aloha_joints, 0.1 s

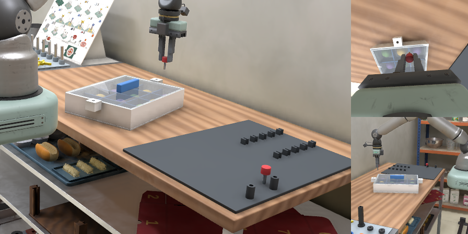R joints -23 50 -14 73 13 58 -12, 655 158 152, 0 0 -100, 33 -94 0, 20. Torso joints 588. Base. Camera -457 -1086 499, 65 69 -31, 74 -66 8
[-0.396, 0.873, -0.247, 1.283, 0.220, 1.017, -0.217, 0.19, 0.588, 0.000, 0.000, 0.000]

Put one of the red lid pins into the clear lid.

[-0.435, 0.929, -0.239, 1.185, 0.221, 1.053, -0.154, 0.00, 0.588, 0.000, 0.000, 0.000]
